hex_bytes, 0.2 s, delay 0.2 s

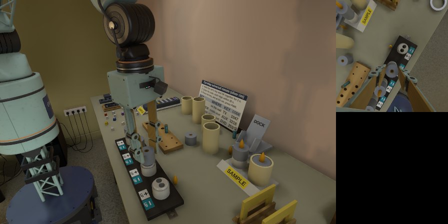R -83 332 458, 0 100 0, -68 0 -74, 45. Base. Camera 430, -2 42 91, 100 6 0

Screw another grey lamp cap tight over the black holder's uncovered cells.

801801816800800800C27800800800
